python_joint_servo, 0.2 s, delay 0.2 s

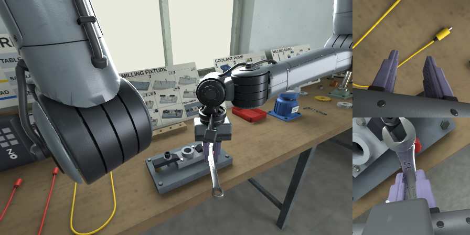R joints -8 27 -77 114 34 -85 73, 108 -43 80, 0 0 -100, -46 -89 0, 18. L joints -16 -8 18 111 -35 -94 -125, 319 282 112, 0 0 -100, 63 -78 0, 40. Torso joints 639. Base. Camera -206 190 414, 82 -34 -46, -42 -91 -7
right.servo_j([-0.146, 0.470, -1.350, 1.984, 0.587, -1.485, 1.273])
right.gripper.move(0.018)
left.servo_j([-0.278, -0.143, 0.317, 1.937, -0.613, -1.645, -2.190])
left.gripper.move(0.040)
torso.move(0.639)
base.move(0.000, 0.000, 0.000)

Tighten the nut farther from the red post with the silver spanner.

right.servo_j([-0.144, 0.470, -1.358, 1.984, 0.589, -1.485, 1.277])
right.gripper.move(0.000)
